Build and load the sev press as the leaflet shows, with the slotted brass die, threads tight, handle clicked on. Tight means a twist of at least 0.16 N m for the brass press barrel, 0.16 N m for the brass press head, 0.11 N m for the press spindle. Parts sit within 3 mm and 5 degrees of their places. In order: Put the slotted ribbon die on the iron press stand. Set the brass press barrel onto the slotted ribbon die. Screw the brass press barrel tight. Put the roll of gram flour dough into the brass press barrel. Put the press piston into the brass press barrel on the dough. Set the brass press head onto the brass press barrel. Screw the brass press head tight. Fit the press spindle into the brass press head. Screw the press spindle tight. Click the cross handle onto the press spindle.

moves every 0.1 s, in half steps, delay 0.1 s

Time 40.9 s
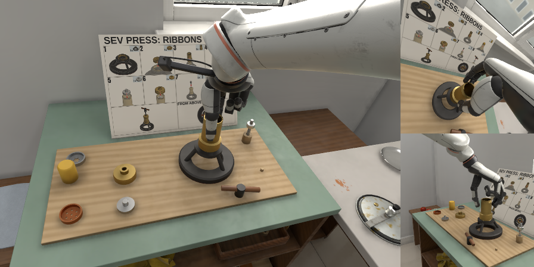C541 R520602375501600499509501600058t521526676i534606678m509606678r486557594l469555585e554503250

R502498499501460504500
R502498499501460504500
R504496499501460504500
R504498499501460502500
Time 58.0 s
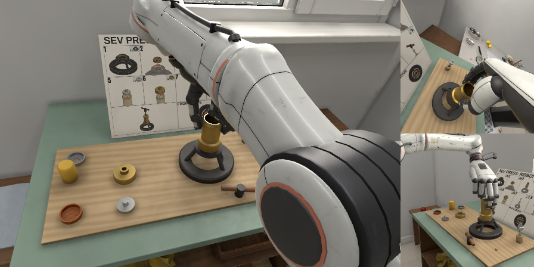C541 R520603375500600500600500504045t520532676i534598679m509599679r485561579l469559572e534543277

Rt501494500i499511499m500509499r500498506l501498505
Rt501497500i500507499m500507499r500498505l500498504
Rm500502499r500498509l501498507
R502498499500496500500i500499500m500499500l501499505
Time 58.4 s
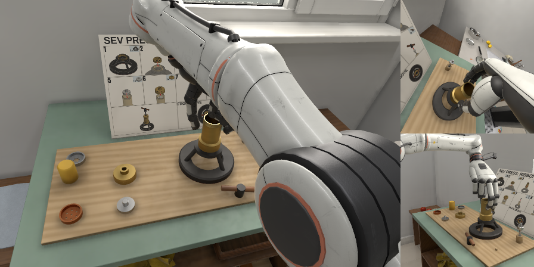C541 R520603375500600500600500504060t521526676i533608678m509607678r485559584l469557576e533543277

R502498499500482500500r500499507l501500504
R501496498500468500500r500500503l501500502
R503496495501460502500r500500503l500500502
R501496498501458502500l500500502
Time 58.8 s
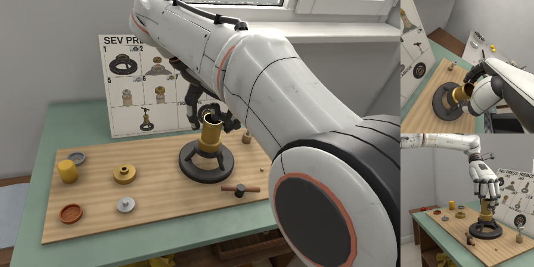C541 R520603375501600499599499513059t521526676i533607678m509606678r486557592l469556581e535535273

R501496498502454501500l500500502
R501496498502442501500
R501496498501430502500l501499501
R503496497501424502500
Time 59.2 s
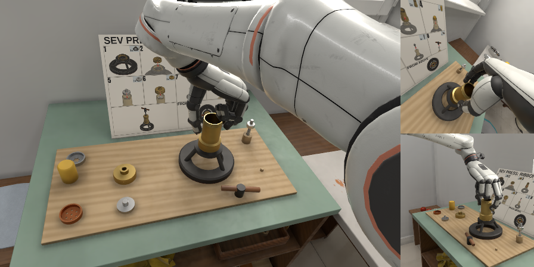C541 R520603375501600499586500551059t521526676i533607678m509606678r486557594l469556584e540519264

R503498497502420501500
R503496497503422503500
R501496498501426504500
R501496498501432504500
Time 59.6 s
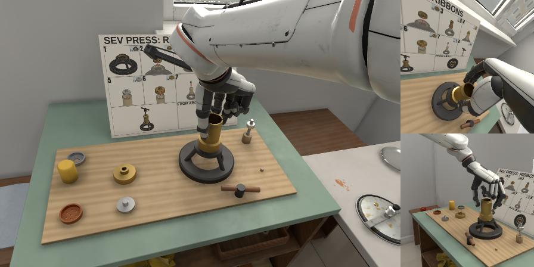C541 R520603375501600499549500587059t521526676i533607678m509606678r486557594l470555584e549507254

R503498497501440504500
R504496499501450504500
R504496499501456504500
R504498499501460504500
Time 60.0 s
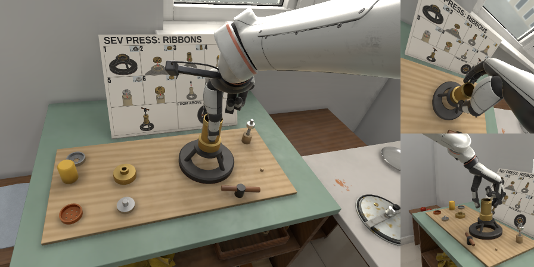C541 R520603375501600499499501600059t521526676i533607678m509606678r486557594l470555584e555503250

R502498499501460504500
R502496499501460502500
R502498499501460502500
R501498498499460504500
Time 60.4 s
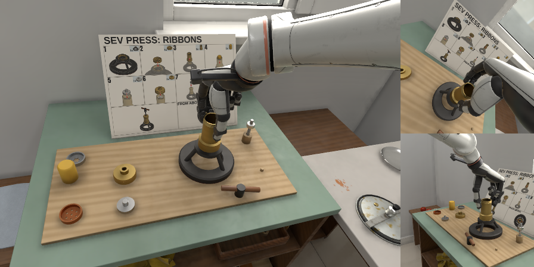C541 R520603375501600500472500596059t521526676i533607678m509606678r486557594l470555584e559503251

R502498499499460504500
R502496499499458502500
R502498499499450502500
R501498498499444504500
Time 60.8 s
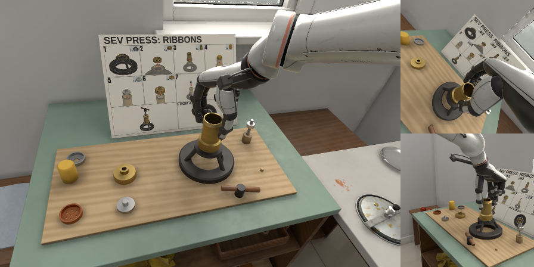C541 R520603375501600500441501581059t521526676i533607678m509606678r486557594l470555584e561505255

R502498499499442504500
R500498500499436502500
R501500498499426502500
R501500498499426502500
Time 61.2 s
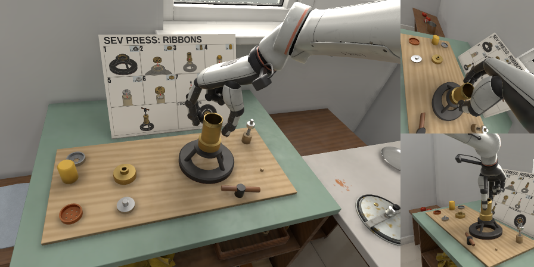C541 R520602375501600501412501547059t521526676i533607678m509606678r486557594l470555584e563512264

R502500499497436503500
R501498498496446501500
R501500498496450501500
R501500496496464501500
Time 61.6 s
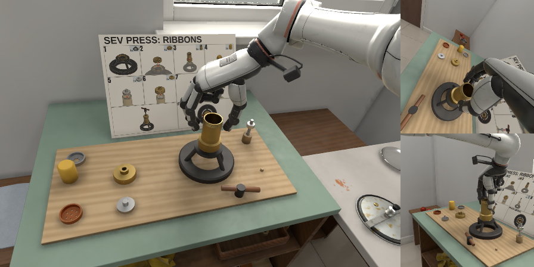C541 R520603375500600501400500500059t521526676i533607678m509606678r486557594l470555584e563528277

R501502496496484501500
hold
hold
hold
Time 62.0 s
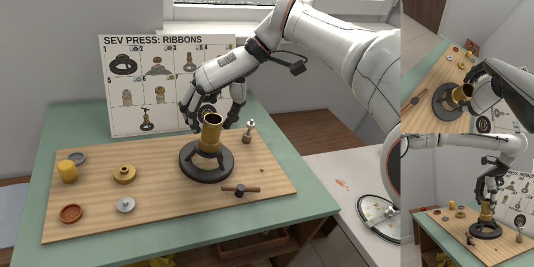C541 R520603375499600500401500483059t521526676i533607678m509606678r486557594l470555584e563537283

Rt500505500i500496500m500495500
hold
Ri500496500m500495500
Rt500504500i500496500m500495500
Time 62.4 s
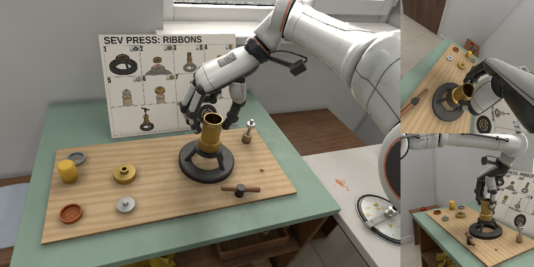C541 R520603375500600500401500484052t521530676i533604678m509602678r486557594l470555584e563538283

Ri500496500m500495500
Rt500499500i500496500m500495500
Ri500496500m500495500
Ri500496500m500499500
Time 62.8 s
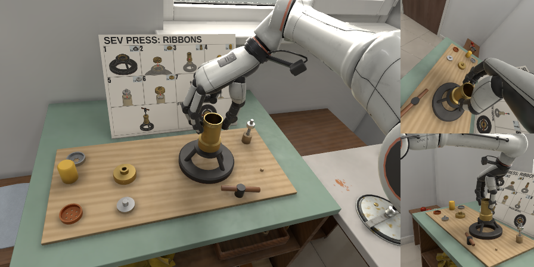C541 R520603375500600500401500484045t521531677i533599678m509597678r486557594l470555584e563538283

Ri500496500m500501500
Ri500496500
Rt501504500i500499500m500498500
Rt501511498i500496499m500494498r500500497l500501497
Rt502518497i499493498m500491497r500500496l501501496
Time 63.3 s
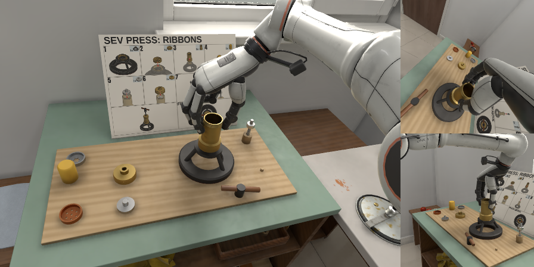C541 R520603375500600500401499484044t521531677i534595678m509596678r486557594l470555584e563538283

Rt502519497i499491498m500491497r500500496
R501498498500512500500t501519496i499490497m499490497r500500496l501501496
R502498499502534499500r500500496
R502498499502546499500r500501496l501501497
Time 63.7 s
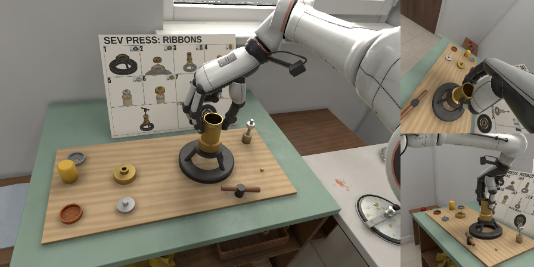C541 R520603375500600499400500490040t521533676i534595678m509595678r486557589l470557579e563536282

R502498499502552499500m500490497r500501496l500501497
R502498499502560499500
R501498498502572499500t502518496r500501496l500501497
R501498498504574499500
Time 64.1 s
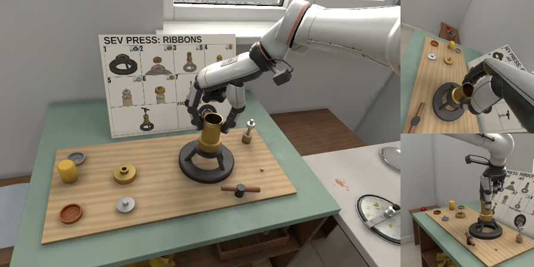C541 R520603375500600499406500533040t521533676i534594678m509595678r486558584l469558576e564520271

R501498498504568499500i498491498r500501496l500501497
R501498498503564497500
R501498498501558498500
R501498498501550498500r499502499
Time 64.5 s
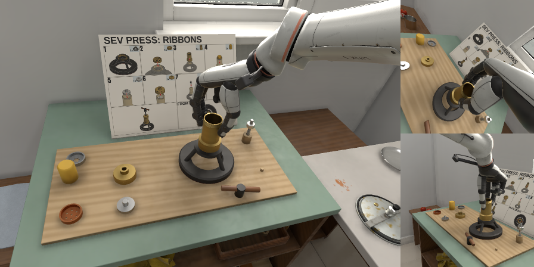C541 R520603375499600499434500575040t521533676i534595678m509595678r486559580l469559573e563507259

R501498498503542497500
R501498498503542497500
R501498498501542498500
R501498498499540498500
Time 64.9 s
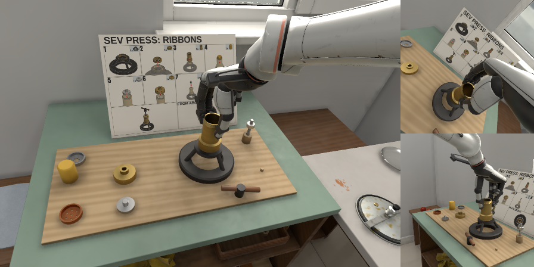C541 R520603375499600500463500593040t521533676i534595678m509595678r485560580l469559572e560503253

R501498498499540496500
R501498498501540496500
R499498498501540496500
R499498498501542498500
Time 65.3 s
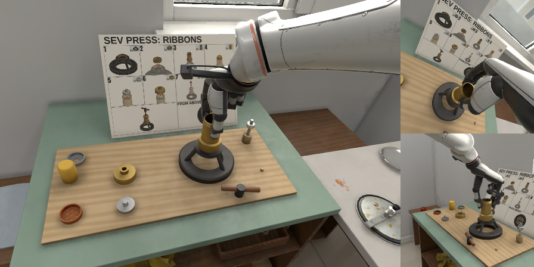C541 R520603375499600500492500600040t521533676i534595678m509595678r485560580l469559572e557502250

R501498498499550498500
R499498498499558496500
R499498498501566496500
R499498498501572496500
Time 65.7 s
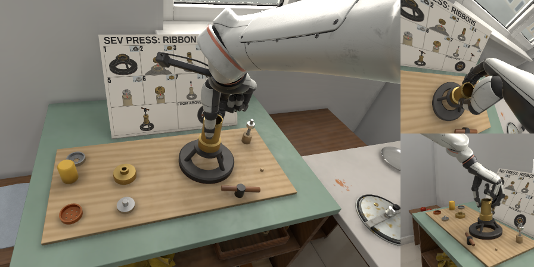C541 R520603375499600500532500595040t521533676i534595678m509595678r485560580l469559572e553504251

R499498498499578496500
R500498500499580498500
R498498501499576498500
R498498501499574498500
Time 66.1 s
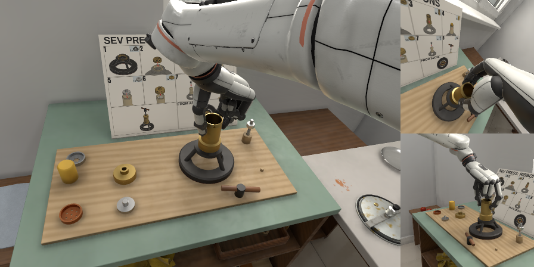C541 R521603375499600501579500562040t521533676i534594678m509594678r485560580l469559572e544512258

R498498501498560499500
R498498501498548499500
R498498501498542499500
R498496501499540498500
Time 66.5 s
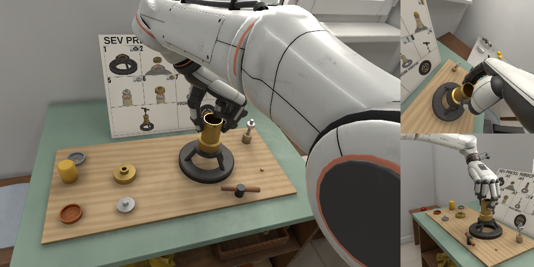C541 R521603375500600500597500523040t519533676i534594678m509595678r485560580l469559572e537528269

R498498499500534500500
hold
R498498499498504501500
Rt506518497r500501499
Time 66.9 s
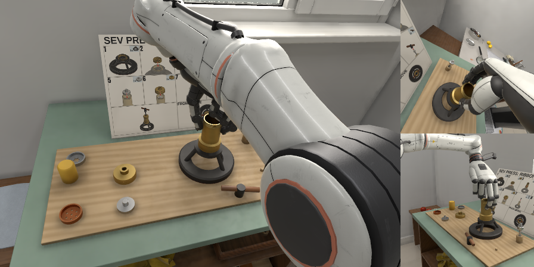C541 R521603375500600500600500504040t519533676i534595678m509595678r485560580l469559572e534541276

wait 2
Rt503511498i499494499m500493498
Rt500502500i500499500m500499500
Rt499499500i500501500m500501500r500499500
Rt499498500m500501500
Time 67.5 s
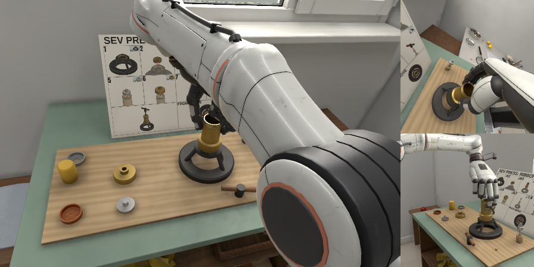C541 R520603375501600500600500504042t520533677i534596678m509597679r486561579l469559572e534543277

Rt500498500i500501500m500501500
Rt500497500i500502500m500502500
Rt501493500i500509500m500509499r500499502l501498503
Rt501495500i500510500m500510499r500499505l500499505
Rt502497500i500507500m500507499r500499505l501496506
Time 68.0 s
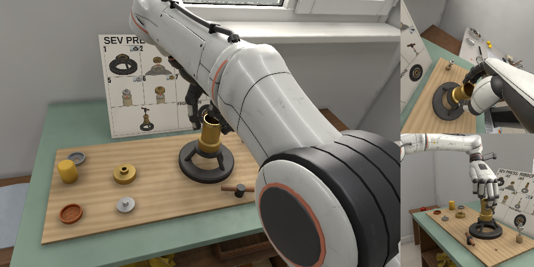C541 R520603375500600500600500504050t519529677i534600678m509601679r486560580l469559573e533543277

Ri500501500m500501500r500498509l501498507
R504498499500494500500l500500505
R504498499500480500500r500499507l501500505
R501496498501466502500m500499500r500500503
